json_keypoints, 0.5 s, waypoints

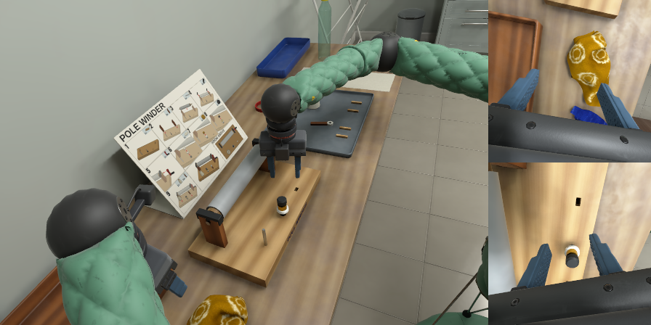R 624 196 134, 0 0 -100, -82 -57 -1, 54. L 545 622 258, 18 -22 -96, -96 -26 -12, 82. Base. Camera 182 702 732, 59 -50 -63, -72 -68 -13
{"right": {"points": [623.8, 195.2, 254.1, 654.6, 216.9, 134.3, 594.1, 174.4, 133.9]}, "left": {"points": [523.4, 648.3, 372.8, 496.4, 608.5, 251.6, 594.0, 635.2, 263.9]}, "base": [0.0, 0.0, 0.000]}

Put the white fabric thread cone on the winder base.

{"right": {"points": [713.0, 18.7, 267.6, 745.0, 40.5, 147.7, 680.8, -1.8, 147.5]}, "left": {"points": [523.8, 648.0, 372.9, 496.8, 608.2, 251.7, 594.4, 634.9, 264.0]}, "base": [0.0, 0.1, 0.000]}
